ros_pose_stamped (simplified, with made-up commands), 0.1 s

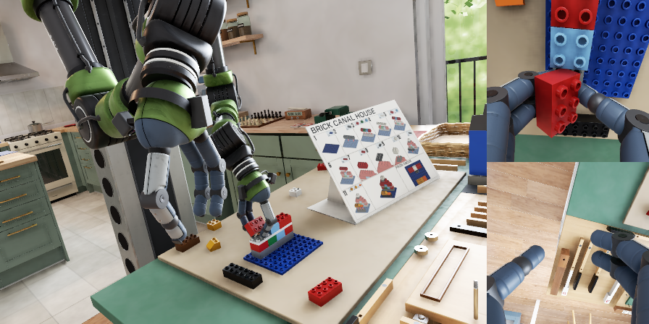R 600 -320 316, 0 0 -100, -33 94 0, 45, tips 0 -32 145, 12 30 146, -12 31 146. L 354 20 81, -3 0 -100, 100 -6 -3, 12, tips 0 13 143, 12 -16 145, -12 -15 145. Base. Camera 921 -531 467, -70 67 -25, 71 68 -17
right_pose: {position: {x: 0.6002, y: -0.3197, z: 0.3164}, orientation: {x: -0.169, y: 0.986, z: -0.001, w: 0.001}}
right_gripper: {position: 0.0454}
right_thumb: {thumb_x: 0.0000, thumb_y: -0.0320, thumb_z: 0.1454}
right_index: {index_x: 0.0115, index_y: 0.0303, index_z: 0.1461}
right_middle: {middle_x: -0.0115, middle_y: 0.0308, middle_z: 0.1463}
left_pose: {position: {x: 0.3541, y: 0.0197, z: 0.0809}, orientation: {x: -0.727, y: -0.686, z: 0.011, w: 0.011}}
left_gripper: {position: 0.0116}
left_thumb: {thumb_x: 0.0000, thumb_y: 0.0129, thumb_z: 0.1428}
left_index: {index_x: 0.0115, index_y: -0.0164, index_z: 0.1453}
left_middle: {middle_x: -0.0115, middle_y: -0.0152, middle_z: 0.1451}
base: {forward: 0.0000, left: 0.0000, turn_left: 0.000}

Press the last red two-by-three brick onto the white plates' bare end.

right_pose: {position: {x: 0.6000, y: -0.3197, z: 0.3163}, orientation: {x: -0.169, y: 0.986, z: -0.001, w: 0.001}}
right_thumb: {thumb_x: 0.0000, thumb_y: -0.0317, thumb_z: 0.1447}
right_middle: {middle_x: -0.0115, middle_y: 0.0310, middle_z: 0.1463}
left_pose: {position: {x: 0.3543, y: 0.0212, z: 0.0854}, orientation: {x: -0.727, y: -0.686, z: 0.012, w: 0.012}}
left_gripper: {position: 0.0114}
left_thumb: {thumb_x: 0.0000, thumb_y: 0.0149, thumb_z: 0.1438}
left_index: {index_x: 0.0115, index_y: -0.0164, index_z: 0.1463}
left_middle: {middle_x: -0.0115, middle_y: -0.0134, middle_z: 0.1452}
base: {forward: 0.0001, left: -0.0001, turn_left: 0.000}
